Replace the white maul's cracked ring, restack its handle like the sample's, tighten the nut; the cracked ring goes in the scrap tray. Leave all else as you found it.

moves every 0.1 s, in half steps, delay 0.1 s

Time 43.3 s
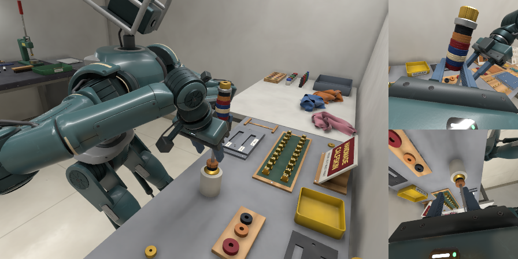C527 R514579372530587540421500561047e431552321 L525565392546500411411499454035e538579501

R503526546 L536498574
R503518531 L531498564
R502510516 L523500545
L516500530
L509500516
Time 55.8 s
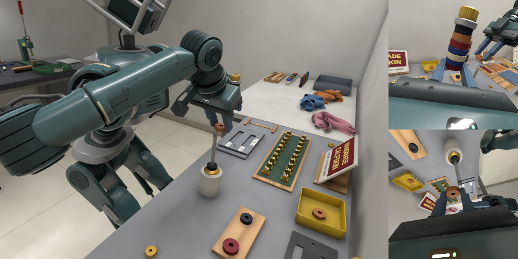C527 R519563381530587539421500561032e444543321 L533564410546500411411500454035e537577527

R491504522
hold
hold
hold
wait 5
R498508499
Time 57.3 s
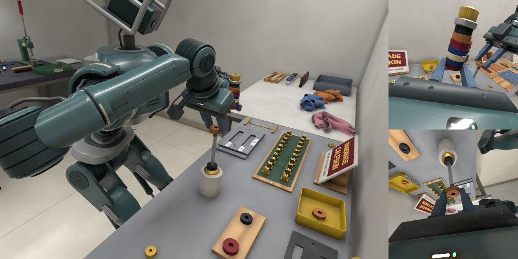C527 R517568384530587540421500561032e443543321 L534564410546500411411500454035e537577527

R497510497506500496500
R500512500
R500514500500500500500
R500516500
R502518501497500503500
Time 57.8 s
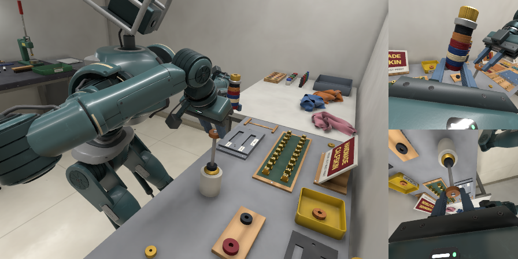C527 R517571384532584543421500561032e440546320 L534564410546500411411500454035e537577527

R502524501492500505500
R501534503
R499544502
R500556500
R501564498
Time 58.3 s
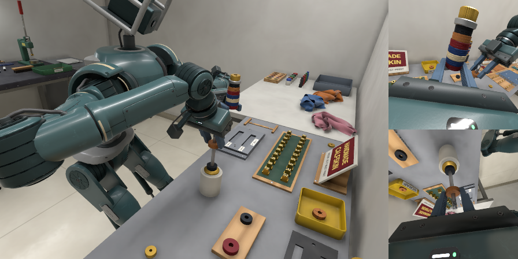C527 R517580384530587540421500561032e441547320 L533564410546500411411500454035e537577527

R500560500
R500548500
R500534500
R500522500
R500510500
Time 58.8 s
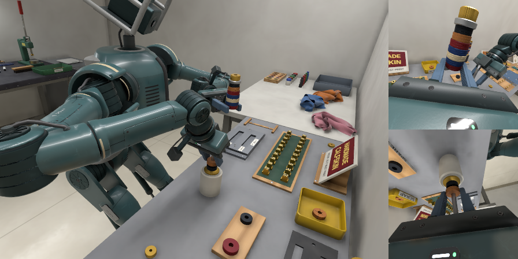C527 R517593384530587540421500561032e439551320 L533564410546500411411500454035e537577527

hold
hold
R500500500499500502514
hold
hold
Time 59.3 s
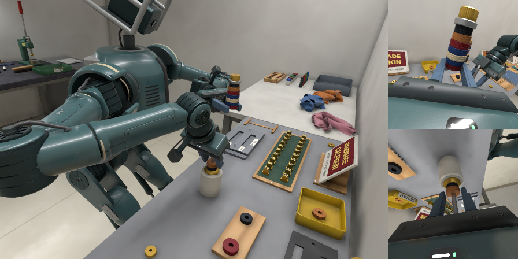C527 R517594384530587540421500561042e440551320 L533564410546500411411500454035e537577527

hold
R499494497
R495486496
R493470491
R488454487
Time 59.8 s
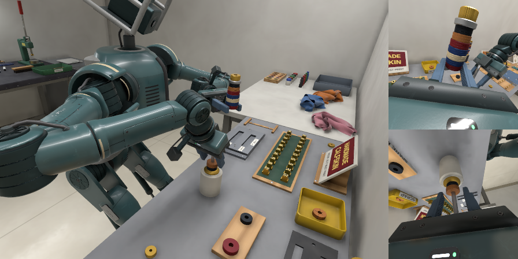C527 R517592384530587539421499561046e439551320 L533564410546500411411500454035e537577527

R485442483
R483438483
R482438485500492500500
R481440488497476503500e507478503
R478446491490448505500
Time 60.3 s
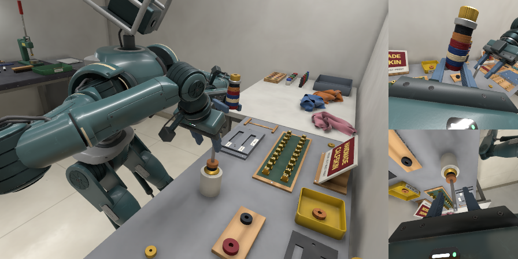C527 R512576379528587541418500557046e436550320 L533564410546500411411500454035e537577527

R475450492483416504500
R473456492481396503500
R475458492480390503500
R477460493478390496500e566456517
R480464492480388492500e555458519
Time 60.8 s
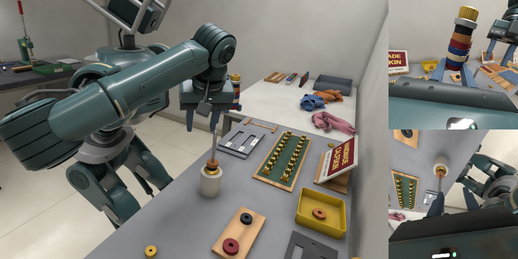C527 R506563377493594534403500478046e449541322 L534564410546500411411500454035e537577527

R481466493481388488500 L495500492
R486470497484390485500 L490498477
R488474498488390480500e516472513 L480498458
R491476501493390480500e498468510 L468500438
R492478505497394480500e486470508 L463500425
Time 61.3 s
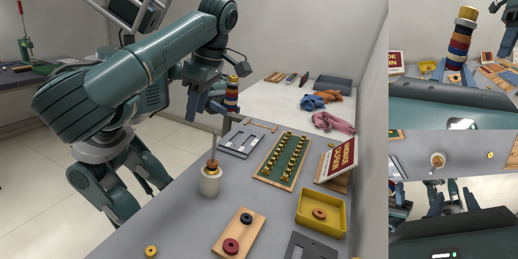C527 R502555376486599505469501405046e460532326 L531564403546500411411500454035e538577520

R495484509499398480500e484482502 L460500420
R496488509502416484500e486496497 L463498425
R497492507504442489500 L466500433
R499496504502468494500 L475504449
L485510468
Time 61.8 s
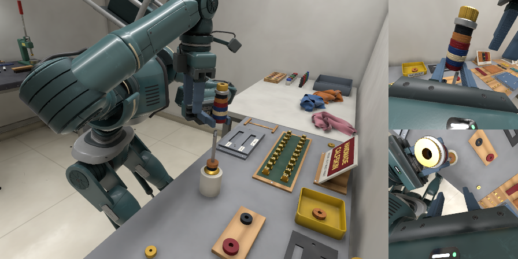C527 R501551378500600500541500409046e457528327 L521565383546500411411500454035e537579495

R499500502500498500500 L492512486
hold
hold
hold
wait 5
L501506498
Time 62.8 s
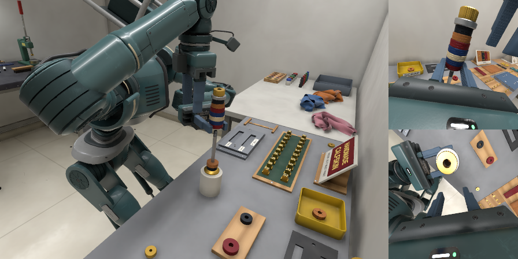C527 R501551378500600500544500410046e457528327 L519566381546500411411500454035e536580491

L501510496499500502500
L501512496
L501512498
L500512500
L500512500
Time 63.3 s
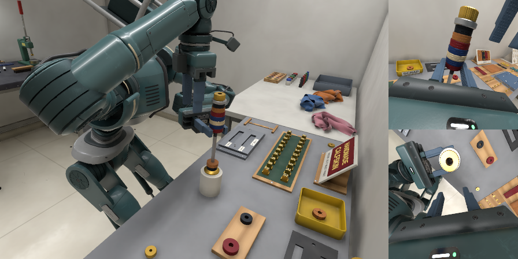C527 R501551378500600500544500410046e457528327 L520569380546500411411499454035e535582491

L500512500504500501500
L501512498509500504500
L501510498
L501512498
L501516498
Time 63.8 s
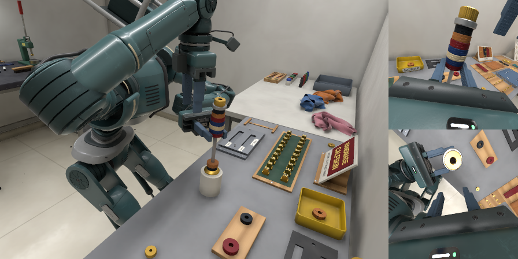C527 R501551378500600500544500410046e457528327 L519573380546505411411500454035e535582491

L500518500
L500512500
hold
hold
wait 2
L500506500494500498500
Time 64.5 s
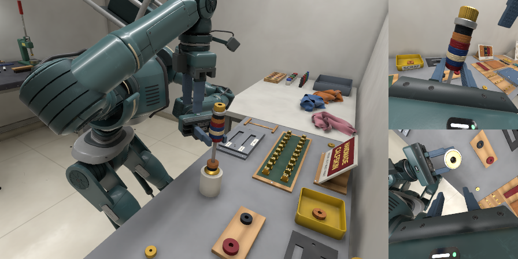C527 R501551378500600500544500410046e457528327 L520576380546505411411500454035e535584491

L499514502491500496500
L499530502
L500540500
L500548500
L502552501
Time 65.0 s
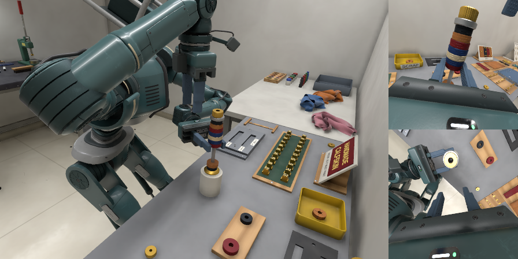C527 R501551378500600500544500410046e457528327 L519581380546500411411500454035e533589493

L502542501
L501530498
L501520498
L500516500
L500516500
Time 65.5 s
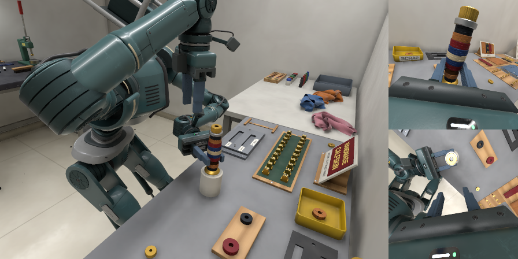C527 R501551378500600500544500410046e457528327 L519592380546500411411500454035e530595495

L501514498
L503510499
L502504501500500500537
hold
L503502499
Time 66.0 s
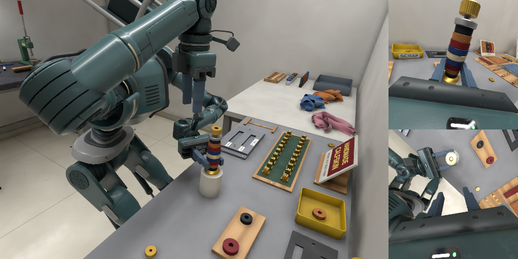C527 R501551378500600500544500410046e457528327 L519594380546500411411500454035e529596496

hold
L498498499
hold
hold
hold
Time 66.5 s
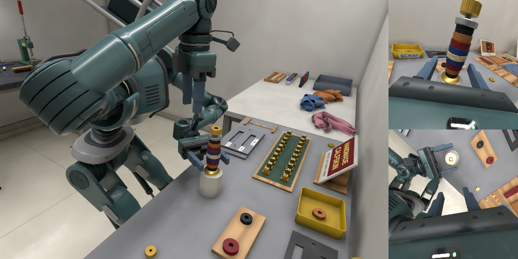C527 R501551378500600500544500410046e457528327 L519594380546500411411500454072e529596496

R502502501 L500502500
R513508505 L501516498509500504500
R525516508 L501532498520500510500
R538524513 L501540496526500515500
R545528516 L501544496528500515500
R547530516 L501542498526500515500
